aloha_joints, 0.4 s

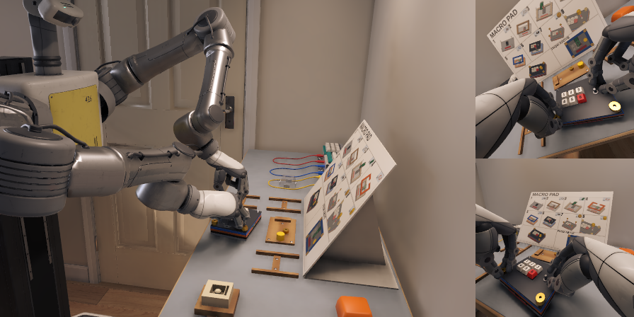R joints 75 64 -83 128 -159 44 -62, 552 -65 45, 15 58 -80, 97 7 24, 6, tips 17 40 134, 26 61 135, 7 62 135, -11 44 71. L joints 118 34 -116 116 -113 62 -56, 525 50 44, -1 1 -100, -98 -19 1, 5, tips 17 -39 134, 26 -58 135, 6 -62 136, -11 -45 61. Torso joints 649. Base. Camera 708 -916 481, -16 94 -30, 98 18 2
[2.056, 0.600, -2.029, 2.019, -1.967, 1.075, -0.981, 0.05, 0.017, -0.039, 0.134, 0.026, -0.058, 0.135, 0.006, -0.062, 0.136, -0.011, -0.045, 0.061, 1.308, 1.124, -1.449, 2.241, -2.770, 0.769, -1.088, 0.05, 0.017, 0.040, 0.134, 0.026, 0.061, 0.135, 0.007, 0.062, 0.135, -0.011, 0.044, 0.071, 0.649, 0.000, 0.000, 0.000]

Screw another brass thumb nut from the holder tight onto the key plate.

[2.060, 0.722, -2.081, 2.088, -2.177, 0.773, -1.310, 0.00, 0.017, -0.047, 0.132, 0.025, -0.055, 0.134, 0.006, -0.058, 0.134, -0.011, -0.046, 0.060, 1.285, 1.108, -1.458, 2.224, -2.789, 0.765, -1.087, 0.29, 0.013, 0.019, 0.136, 0.026, 0.062, 0.135, 0.007, 0.070, 0.139, -0.011, 0.044, 0.071, 0.649, 0.000, 0.000, 0.000]
